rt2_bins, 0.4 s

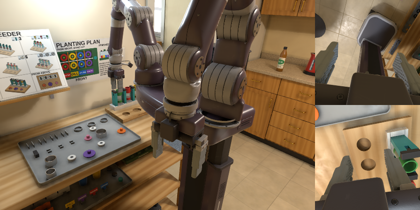R 40 -550 1079, -1 -2 -100, 12 -99 2, 55. L 278 255 1214, 0 0 -100, 29 -96 0, 94. Base. Camera 551 548 1538, -54 -73 -42, -81 58 3

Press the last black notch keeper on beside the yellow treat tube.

0 198 157 129 128 128 128 107 128 128 128 128 128 128 0 128 128 128
